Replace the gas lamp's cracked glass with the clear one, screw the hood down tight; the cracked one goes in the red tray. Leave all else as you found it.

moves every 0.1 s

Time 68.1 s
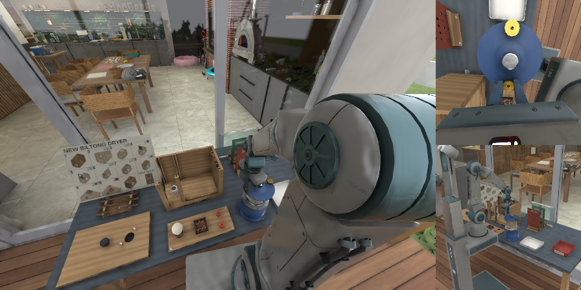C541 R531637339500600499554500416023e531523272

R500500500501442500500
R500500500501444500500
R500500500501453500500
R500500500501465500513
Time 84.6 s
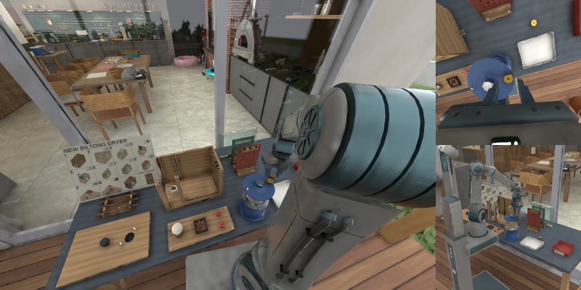C541 R556628347500600500600500508040e533523277

R500507500500517500500
R500508500500518500500
R500510499500518500500
R501513499500516500500
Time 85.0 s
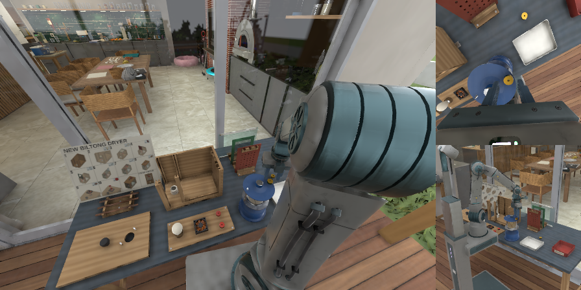C541 R556632347500600500599500483040e531523279

R501516499500511500500e486502516
R501517500e485503518
R499512500e490502512
hold
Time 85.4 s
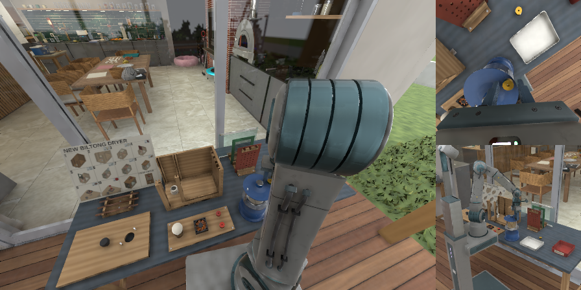C541 R557638347500600500596500474040e527524285

hold
R500499500500500500460
hold
hold
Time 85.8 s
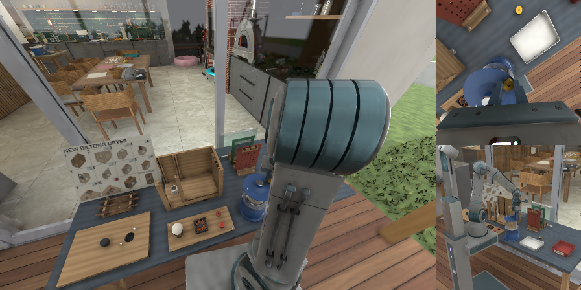C541 R556638347500600500596500474024e526524285

hold
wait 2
R500500500500477500500
R500500500500454500500
R500500500500442500500
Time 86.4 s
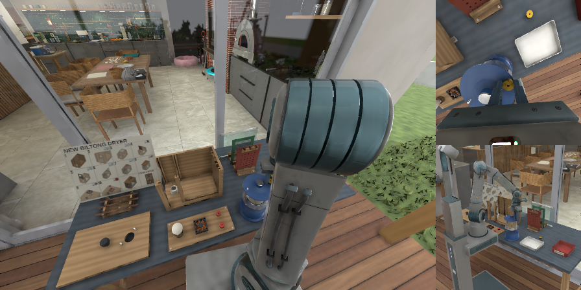C541 R556638347500600500600500504023e527524285

R500500500500442500500
R500500500500441500500
R500500500500441500500
R500500500500441500500
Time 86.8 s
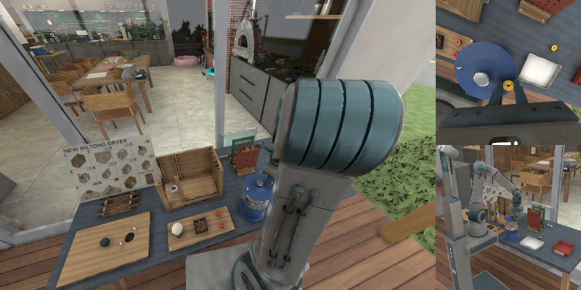C541 R556638347500600500565500576023e528524285

R499500500500441500500
R499500500500442500500
R499500500500442500500
R499500500500441500500
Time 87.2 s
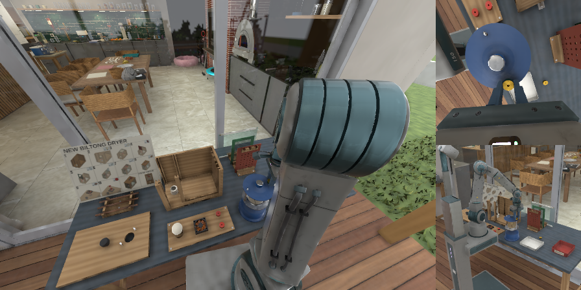C541 R556638347500600500488500599023e529524285

R499500499500441500500
R499500499501441500500
R499500499501442500500
R499500499500442500500
